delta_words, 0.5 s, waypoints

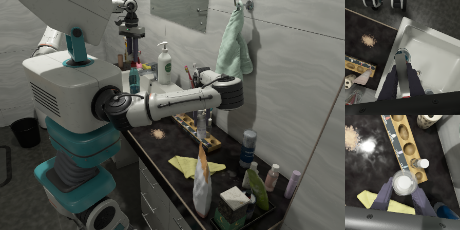R 156 627 959, 7 99 15, 100 -8 4, 41. L -192 424 1240, 0 100 -1, -88 0 48, 21. Base. Camera 778, 2 52 85, 100 -3 0

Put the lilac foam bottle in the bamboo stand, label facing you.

R left 3 away 73 tipaway 11 cw 33 tipright 4 close 4 L right 0 close 4 B500500500
